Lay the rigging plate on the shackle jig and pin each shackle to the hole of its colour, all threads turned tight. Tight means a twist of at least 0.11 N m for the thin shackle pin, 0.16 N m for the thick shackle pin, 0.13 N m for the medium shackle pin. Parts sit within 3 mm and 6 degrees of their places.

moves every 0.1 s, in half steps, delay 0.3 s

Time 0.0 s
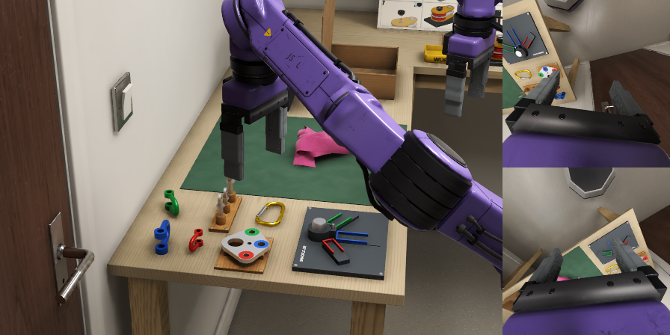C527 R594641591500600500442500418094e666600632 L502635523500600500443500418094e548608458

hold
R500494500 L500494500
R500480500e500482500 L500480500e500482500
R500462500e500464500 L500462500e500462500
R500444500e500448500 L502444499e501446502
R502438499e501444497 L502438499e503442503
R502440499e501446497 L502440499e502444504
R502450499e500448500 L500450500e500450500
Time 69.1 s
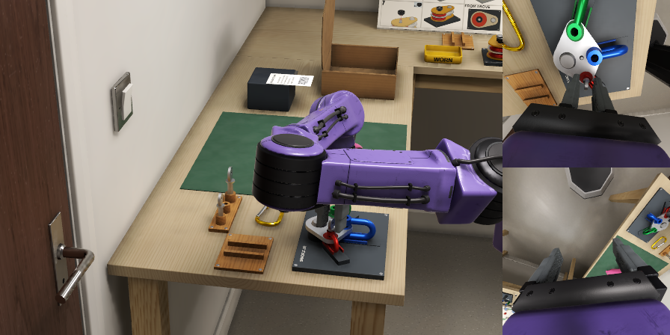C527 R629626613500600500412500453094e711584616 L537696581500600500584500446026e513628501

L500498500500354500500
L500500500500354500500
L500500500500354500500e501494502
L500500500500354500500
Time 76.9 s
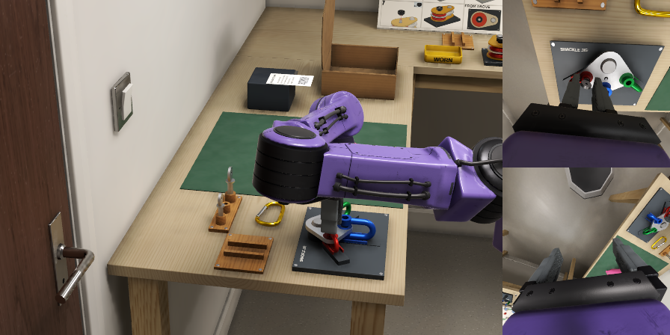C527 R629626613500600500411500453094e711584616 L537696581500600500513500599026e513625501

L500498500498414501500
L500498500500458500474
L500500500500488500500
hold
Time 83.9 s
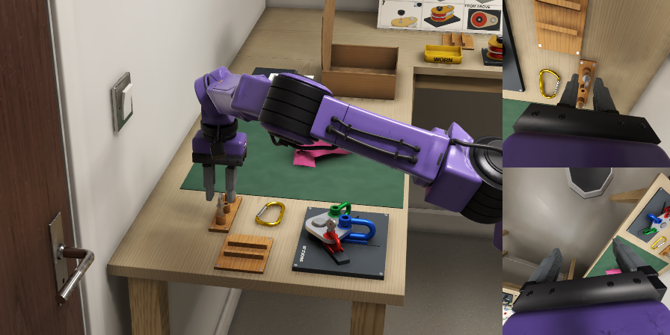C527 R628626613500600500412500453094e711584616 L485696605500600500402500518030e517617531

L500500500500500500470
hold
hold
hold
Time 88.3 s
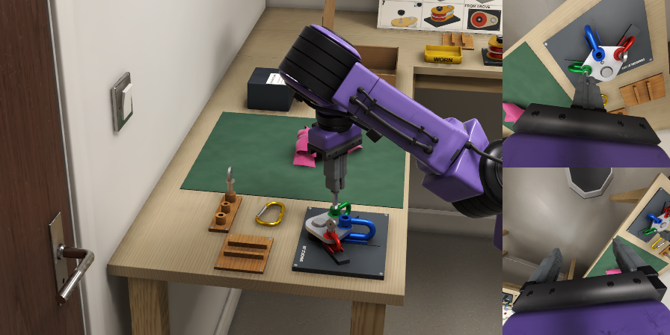C527 R629626613500600500411500453094e711584616 L540687600505600506424508435004e524597521

L503508503492500508500
L503512503488500512500
L502516504
L501520502
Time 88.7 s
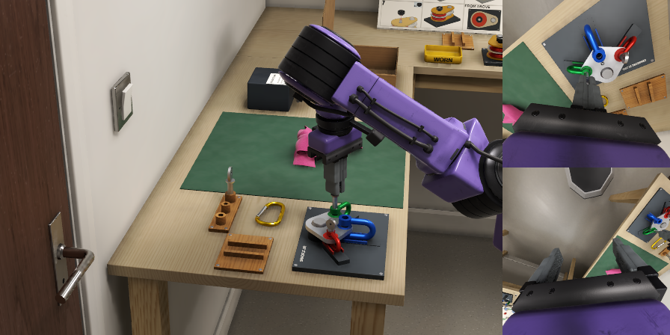C527 R629626613500600500412500453094e711584616 L540688600504600505424507435004e524597522

L496494502502500499500
L497484499
L501482497502500499500
hold
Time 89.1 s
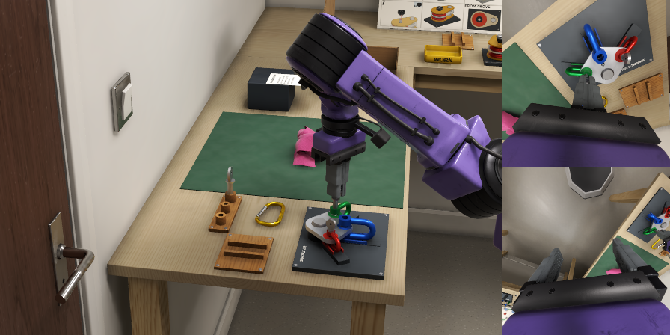C527 R628626613500600500411500453094e711584616 L540690601500600500424500435004e526595528

hold
hold
hold
L499498498498500501500
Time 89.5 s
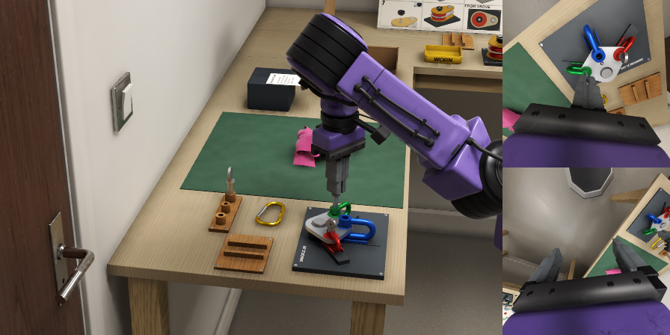C527 R629626613500600500411500453094e711584616 L540688600500600501424501435004e526595526

hold
L500496500500500500500
L500498500506500493500
L497500499509500490500
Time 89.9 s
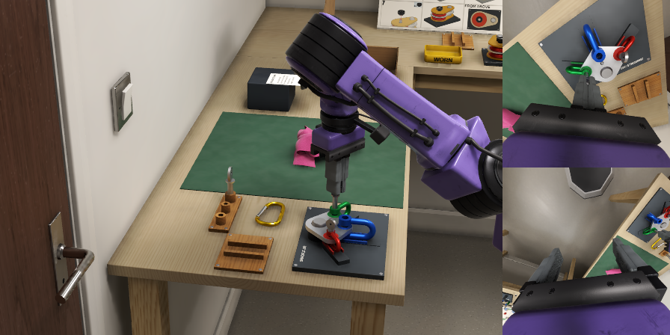C527 R628626613500600500412500453094e711584616 L540688600500600501424501435004e526595527

L497504499
L499508498501500497500
L503510501492500508500
L503510503490500511500
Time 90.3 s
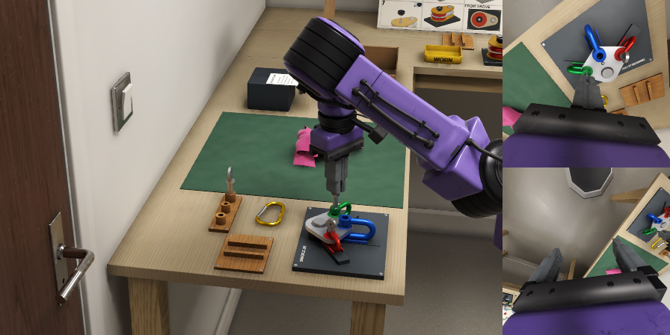C527 R629626613500600500411500453094e711584616 L540688600504600504424505435004e525596524

L502510505491500510500
L501512502
L499512498
L498514496
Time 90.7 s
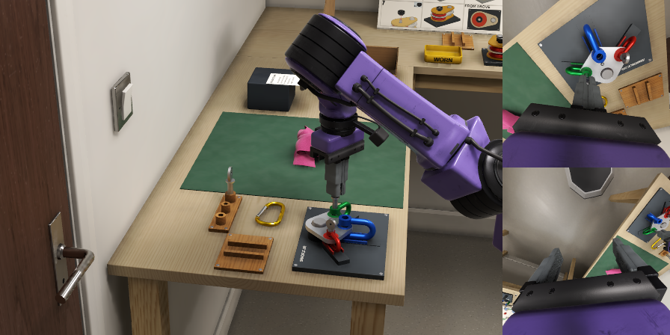C527 R629626613500600500411500453094e711584616 L540690601500600499424500435004e527595528

L499514498
L500514500
L501514502e494510507
L500510500
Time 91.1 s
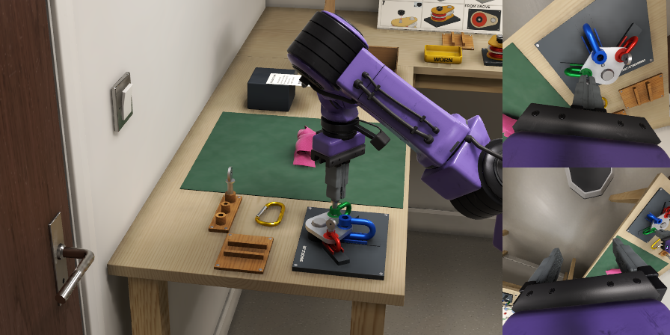C527 R628626613500600500412500453094e711584616 L540692600500600499424499435004e527595530

hold
hold
hold
L498508501497544499500
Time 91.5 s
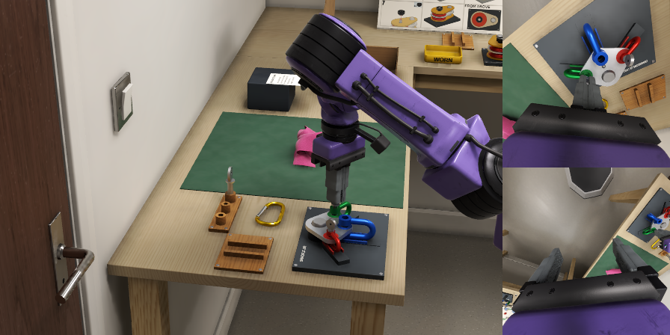C527 R629626613500600500412500453094e711584616 L540693600499600500424499435004e526596530

L500508500497586499500e481532495
L500508500497620499500e472544490
L500508500498626501500e472544490
L500508500499628498500e474544490
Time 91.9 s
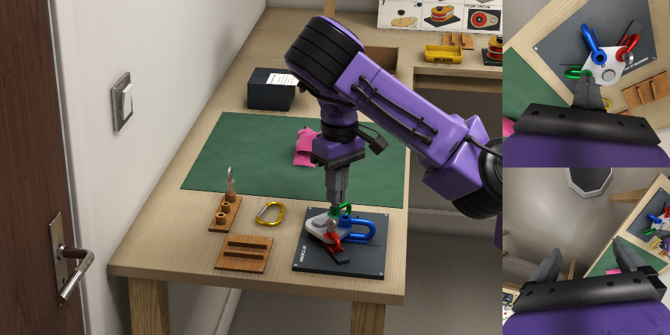C527 R629626613500600500412500453094e711584617 L540693600500600499416500445004e526597529

L500508500499626498500e476542491
L500508500499626498500e482538493
L500508500497628499500e482538495
L500508500497628499500e485536496
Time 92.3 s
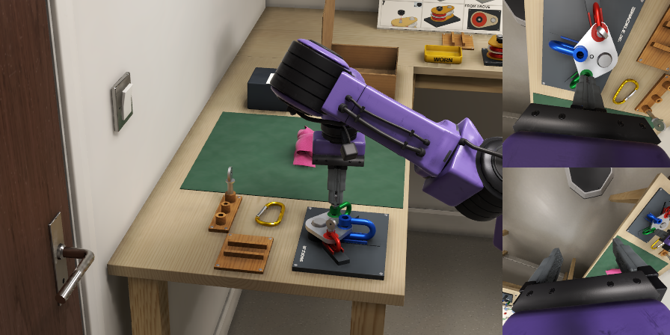C527 R629626613500600500412500453094e711584616 L540693600500600499404500527004e520606526

L500508500497628499500e485536496
L500508500499626498500e487532495
L500508500499628498500e489528494
L500508500499628498500e489530496
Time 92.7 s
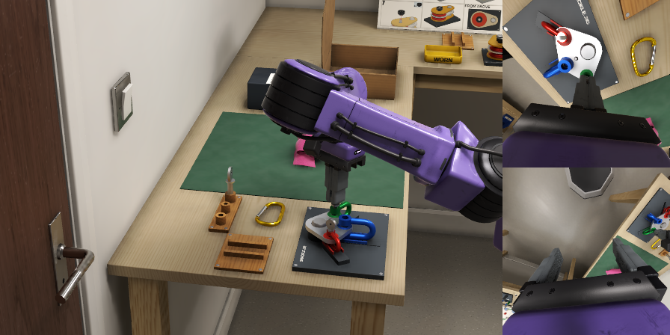C527 R629626613500600500411500453094e711584616 L540693600500600499450501587004e517612525

L500508500500628500500e492528497
L500508500500626500500e492528497
L502508499499626498500e493528499
L500508500497628499500e493528499
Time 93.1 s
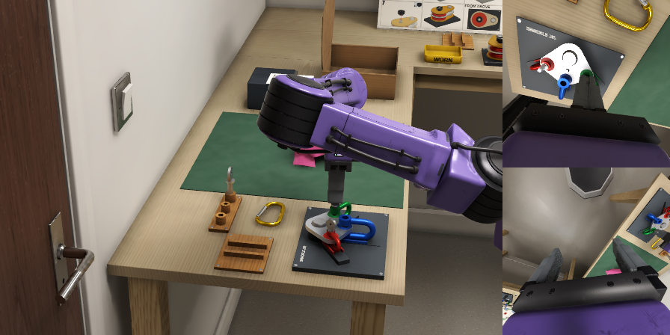C527 R629626613500600500412500453094e711584616 L540693600500600499515501599004e516615524

L500508500497628499500e494528501
L502508499497628499500
L502508499499628498500
L502508499499628498500
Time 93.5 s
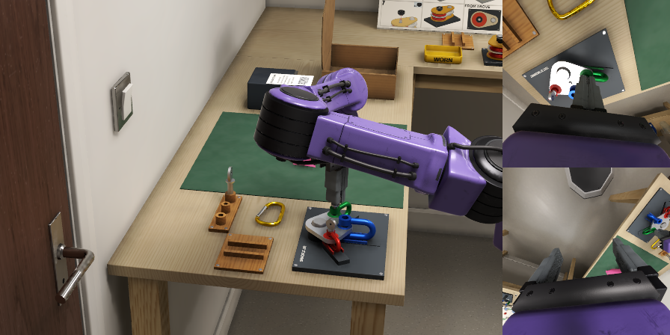C527 R629626613500600500412500453094e711584616 L540693601499600499585501552004e514621524

L500508500497620499500
L500508500497584499500e497516499
L500508500497542499527e497512499
Le498510501
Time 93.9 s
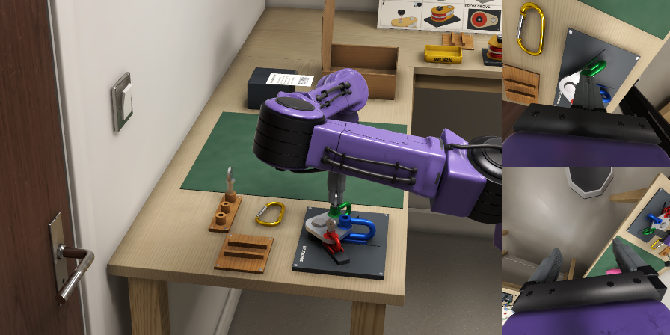C527 R629626613500600500412500453094e711584616 L540694601499600500598501478004e513624523

hold
hold
hold
hold
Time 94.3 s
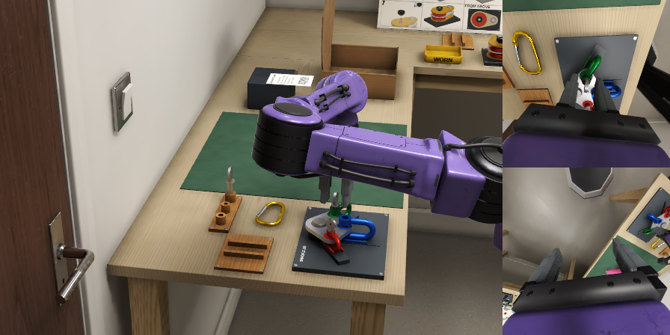C527 R628626613500600500412500453094e711584616 L540695601500600499592500461031e513625523

hold
hold
L500500500500452500500
L500498500500402500500
L500498500501362502500e504476500
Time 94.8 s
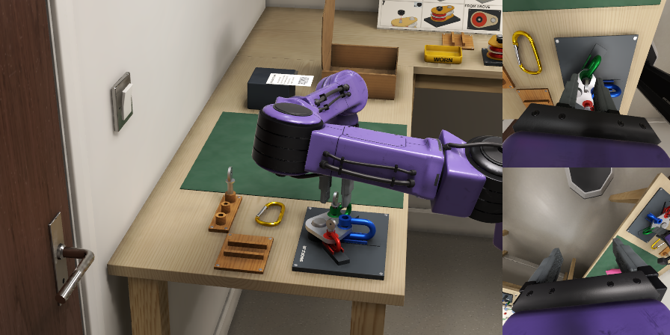C527 R629626613500600500411500453094e711583616 L540695601499600499592500461031e513626523

L502498499501354502500
L502500499500354500500e505480502
L500500500500354500500
L500500500500354500500
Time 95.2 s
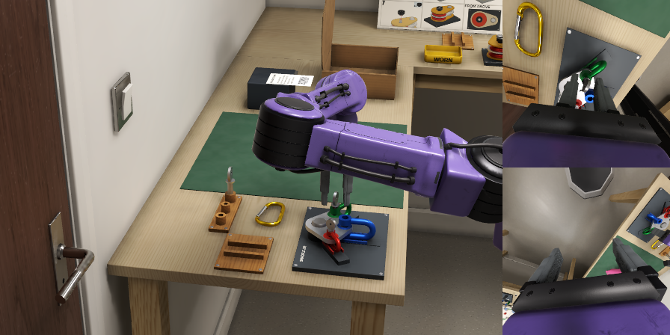C527 R629626613500600500411500453094e711584616 L540694601500600499600500506031e514623523

L500500500499354503500e506474504
L500498500501354502500
L500498500501354502500
L500498500500354500500e511468506
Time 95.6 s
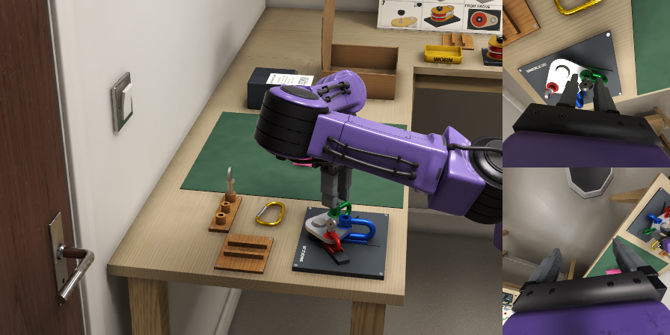C527 R628626613500600500412500453094e711584616 L540694601501600499548500588031e515617524

L500500500500352500500
L500500500500352500500e515468509
L500500500499354503500
L500498500498354501500e520460511
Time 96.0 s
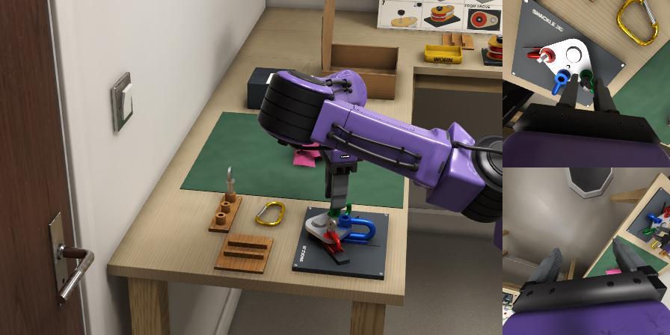C527 R629626613500600500411500453094e711584616 L540694601500600500461500592031e517612525

L500498500500354500500
L500498500500354500500e523460512
L502500499501354502500
L502500499500354500500e531454517
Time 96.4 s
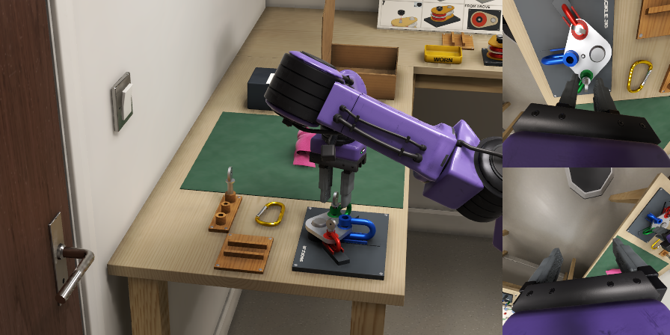C527 R629626613500600500412500453094e711584616 L540694601500600499407500537031e519607527

L500500500500354500500
L500498500500354500500e542452521
L500498500498354501500
L500498500500354500500e551452526
